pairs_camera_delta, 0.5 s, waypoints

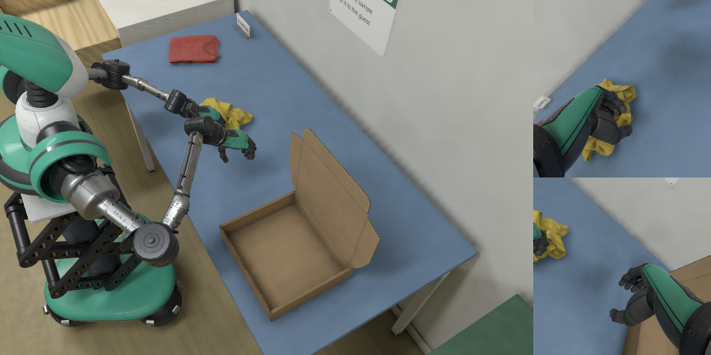R -97 -69 1349, -1 60 80, 86 -40 31, 50, tips 15 15 124, 21 79 125, 4 80 125, -12 80 122, -28 82 109. L -193 -156 1574, 0 60 80, -87 40 -30, 28, tips 16 -27 125, 21 -70 126, 4 -70 126, -14 -73 122, -29 -73 110. Base. Camera 1194, 1 -60 -80

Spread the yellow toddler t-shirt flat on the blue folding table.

R: position x=+0 y=+0 z=+0 grip=+1 thumb thumb_x=+0 thumb_y=+0 thumb_z=+0 index index_x=+0 index_y=+1 index_z=+0 middle middle_x=+0 middle_y=+0 middle_z=+0 ring ring_x=+0 ring_y=-1 ring_z=+0 little little_x=+0 little_y=+0 little_z=+0 | L: position x=-9 y=-10 z=-19 rotation rx=+3.0 ry=+4.5 rz=-3.4 grip=+19 thumb thumb_x=+0 thumb_y=+11 thumb_z=+0 index index_x=+0 index_y=-7 index_z=+0 middle middle_x=+0 middle_y=-8 middle_z=+0 ring ring_x=+2 ring_y=-6 ring_z=-1 little little_x=+2 little_y=-7 little_z=-1 | base forward=+0 left=+0 turn_left=+0.0
